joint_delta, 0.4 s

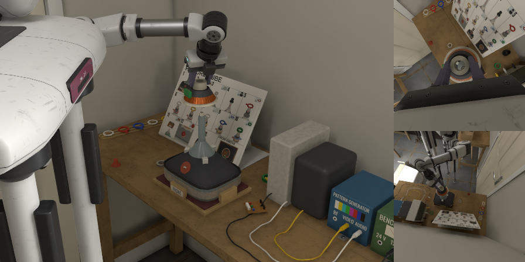R joints 5 117 87 90 92 106 -113, 658 -381 1126, 48 19 -86, 38 -93 0, 41. Torso joints 642. Base. Camera -714 -422 1635, 90 3 -44, 4 -100 0

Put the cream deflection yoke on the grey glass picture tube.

R568502548423473540399492 T499
